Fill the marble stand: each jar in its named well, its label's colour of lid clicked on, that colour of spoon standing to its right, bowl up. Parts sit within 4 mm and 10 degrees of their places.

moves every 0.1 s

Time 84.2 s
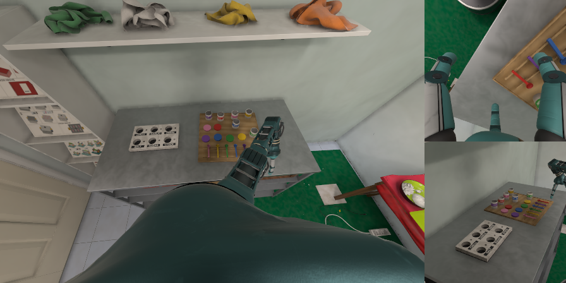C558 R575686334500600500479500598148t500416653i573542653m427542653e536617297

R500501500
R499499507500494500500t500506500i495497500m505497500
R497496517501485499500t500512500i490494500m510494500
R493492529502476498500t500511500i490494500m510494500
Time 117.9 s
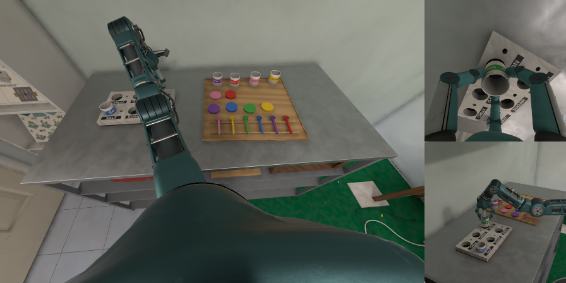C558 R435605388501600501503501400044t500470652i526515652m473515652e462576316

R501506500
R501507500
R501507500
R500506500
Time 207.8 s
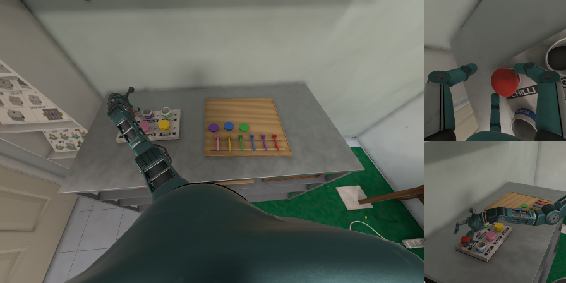C558 R383641386467579552542561433077t500454652i541524652m459524652e452612294

R512478505495507500500
R529479511492513499500
R546486515490519498500
R555492515490522497500
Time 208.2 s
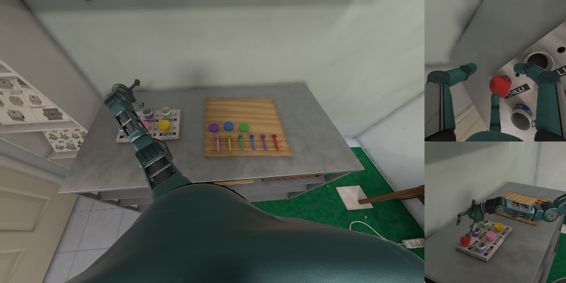C558 R395633390477585548528553420077t500453652i541524652m459523652e453608298

R557497511492523496500
R558500507494524496500
R558501503495525496500
R558502500495526496500
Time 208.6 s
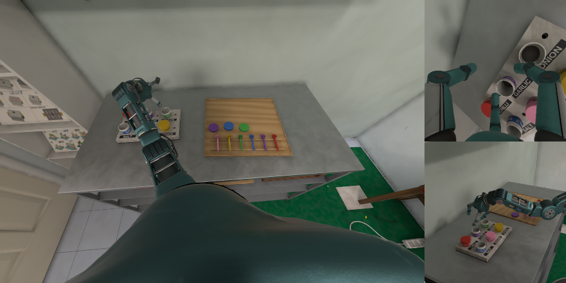C558 R421632394498590543500543410077t500453652i541524652m459523652e458609301

R559502497496526496500
R559502493498527496500
R558504490498527496500
R557505488498526496500
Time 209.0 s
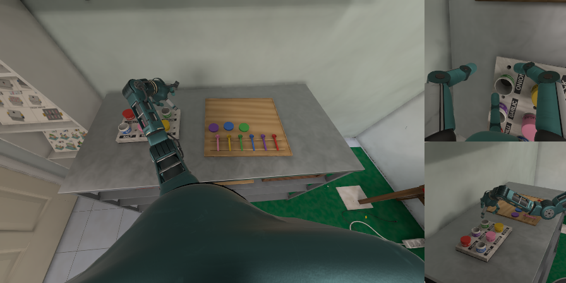C558 R448632391518591536466540415077t500453652i541524652m459523652e462611302

R557506486499526497500
R556508484500526497500
R556509483500526497500
R556509481501525497500
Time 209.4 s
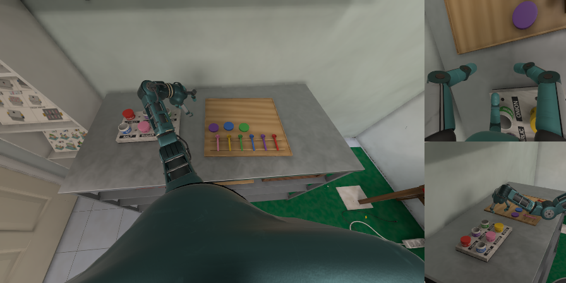C558 R473635384533591526437542435077t500453652i541524652m459523652e469615302

R555510479501524497500
R553510479501523497500
R551509479502523498500
R544509481504522498500
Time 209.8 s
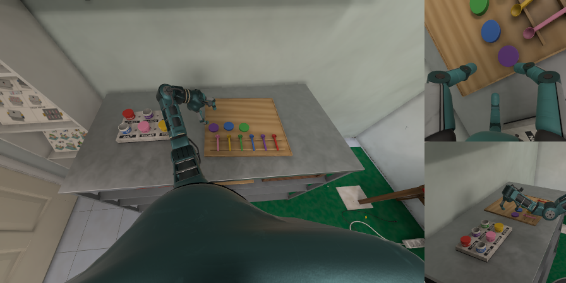C558 R497638375543589515419545462077t500453652i541524652m459523652e478620302

R535509484504520499500
R520513490502513499500
R507516497501506499500
R500512500
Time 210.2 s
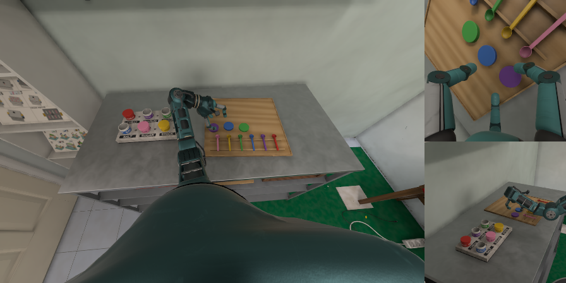C558 R507643370546588509414547482077t500453652i541524652m459523652e482622301

hold
hold
hold
R501507499
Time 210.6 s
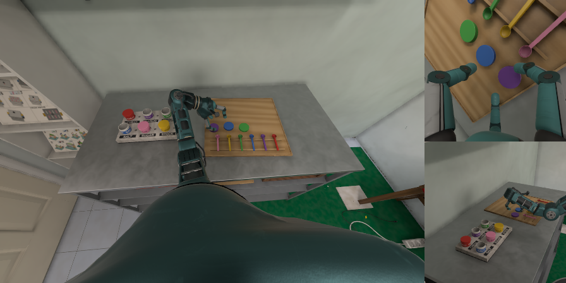C558 R507645370547588509414547482077t500453652i541524652m459523652e482623301

R501514498501499501500
R501517498
R500516499500500500500
R500514500
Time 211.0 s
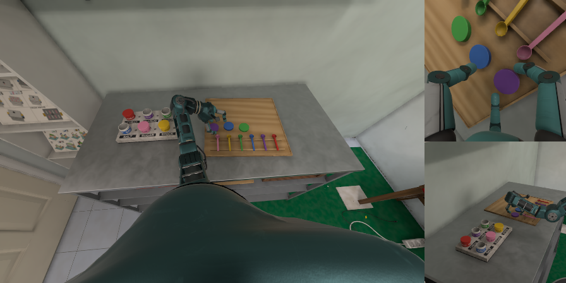C558 R507651369546588510414547481077t500453652i541524652m459523652e483625299

R500511500t500503500i498499500m502499500
R500507500t500508500i493496500m507496500
R500504500t500512500i490494500m510494500
Rt500512500i490494500m510494500
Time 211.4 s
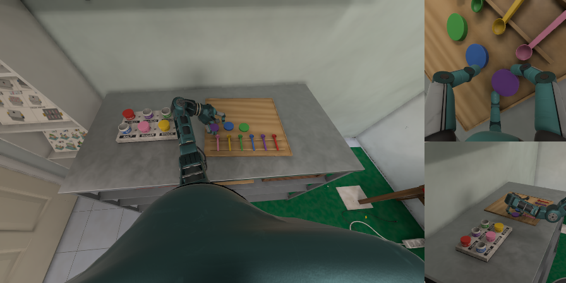C558 R507654369546588510414547481062t500462652i535520652m465520653e483626298

Rt500511500i497498500m503498500
Rt500501500i495497499m505497499
R500502500t500504498i487493496m513492496
Rt500509495i479488492m521488492
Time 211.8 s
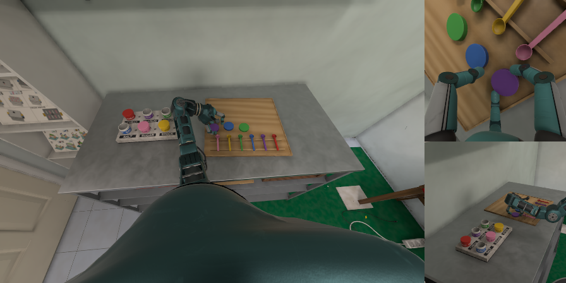C558 R507654369546588510414547481056t500470651i534520652m466520652e483626298

Rt500512495i477487491m523487491
Rt500507497i478487492
hold
hold
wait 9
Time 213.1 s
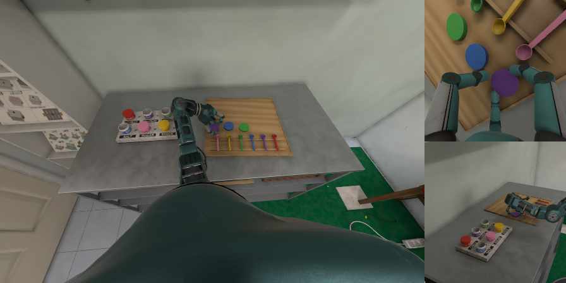C558 R507654369546588510414547481049t500479647i534519652m467519652e483626298

R497488502500497500500
R490477506500492500500
R474477514500486500500
R459481522500480500500
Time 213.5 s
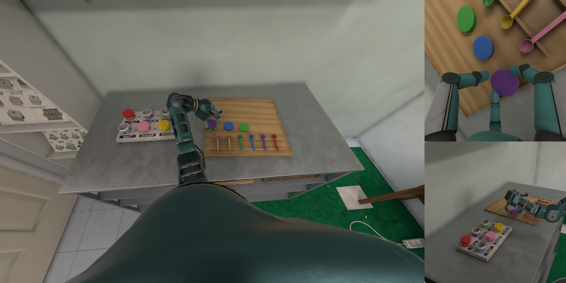C558 R501646373544588515417547471049t500479647i534519652m467519652e480624299

R450485525500477500500
R447488525500476500500
R446488522500475500500
R446488520500474501500
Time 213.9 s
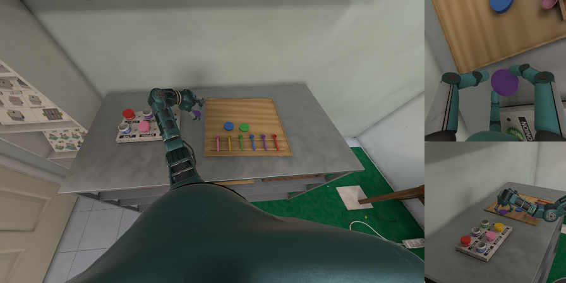C558 R478639383536588530433547443049t500479647i534519652m467519652e471619300

R446488518500472501500
R445489516500472501500
R443490513500471501500
R443492510500470501500
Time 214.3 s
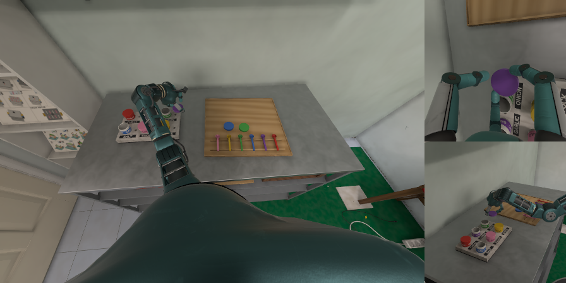C558 R453634391521589541462546420049t500479647i534519652m467519652e465616300

R442495506501471501500
R441497502501472501500
R442499498500474501500
R445501496500476503500
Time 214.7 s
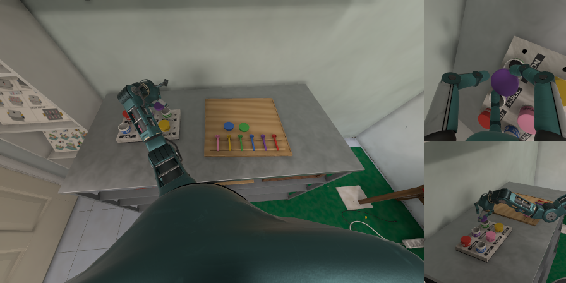C558 R427632392502589546498546411049t500479647i534519652m467519652e460613299

R454503495499480509500
R465504496498485513500
R482510498499492511500
R495516500499497506500
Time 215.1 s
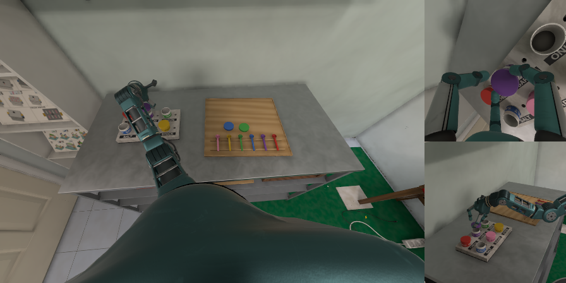C558 R410634390480588543512546412049t500479647i534519652m467519652e459613298

R500512500499499503500
hold
hold
hold
hold
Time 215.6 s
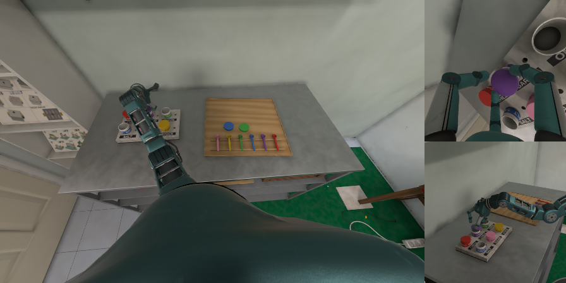C558 R410636390477588542511545412049t500479647i534519652m467519652e460615298

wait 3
R500502500
R501505501
R501507501501500500500
R501507501
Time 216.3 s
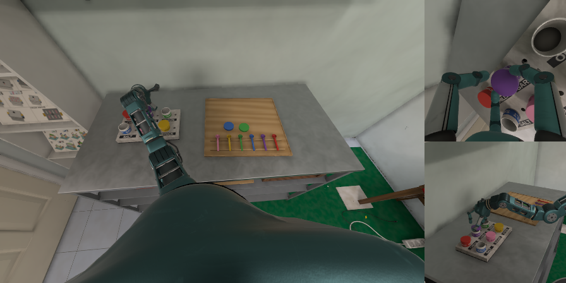C558 R410638390477588543511546412049t500479647i534519652m467519652e461615297

R499506500
R497504500
R495503499500500499500
R496503499501500496500
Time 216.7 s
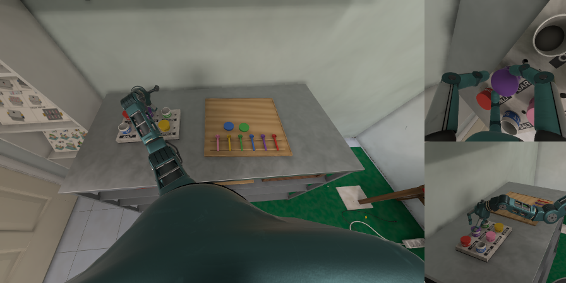C558 R409639390478588543512546412049t500479647i534519652m467519652e460615297

R497503499502500493500
R497503499502500491500
R498504499502500490500
R499503500502500493500
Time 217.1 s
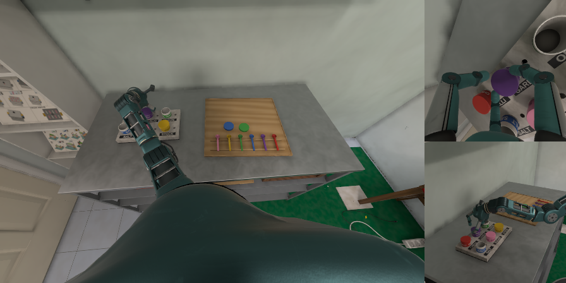C558 R409641390489588545518547413049t500479647i534519652m467519652e457613297

hold
hold
hold
hold
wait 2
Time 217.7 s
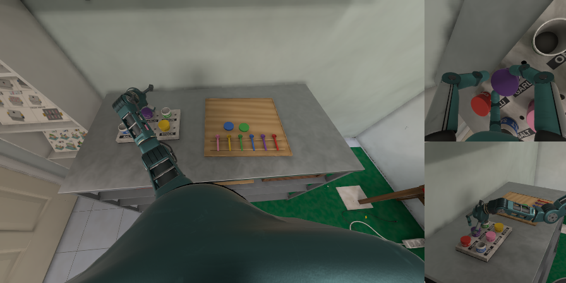C558 R409641390491588546519547414049t500479647i534519652m467519652e456613296

hold
R500505500
R500509500t500505498i471483488m529483488
R500511500t500506497i470482486m530483486
